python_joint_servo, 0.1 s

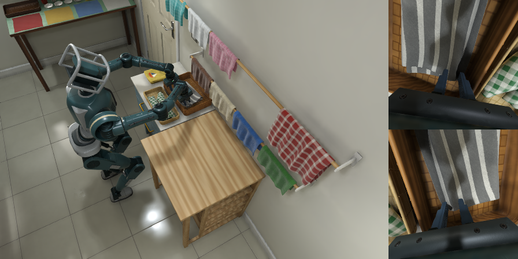R joints 91 8 -104 51 91 -68 -55, 644 -66 44, 24 3 -97, 96 15 24, 25. L joints 86 15 -92 57 83 -80 -39, 618 109 45, 13 2 -99, -98 -14 -14, 26. Torso joints 301. Base. Camera 9 -1206 1510, 31 50 -81, 87 -49 3
right.servo_j([1.586, 0.143, -1.818, 0.888, 1.589, -1.191, -0.954])
right.gripper.move(0.025)
left.servo_j([1.505, 0.263, -1.606, 0.992, 1.443, -1.403, -0.685])
left.gripper.move(0.026)
torso.move(0.301)
base.move(0.000, 0.000, 0.000)

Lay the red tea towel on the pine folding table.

right.servo_j([1.598, 0.156, -1.812, 0.916, 1.597, -1.214, -0.945])
right.gripper.move(0.028)
left.servo_j([1.508, 0.263, -1.601, 0.996, 1.453, -1.422, -0.684])
left.gripper.move(0.028)
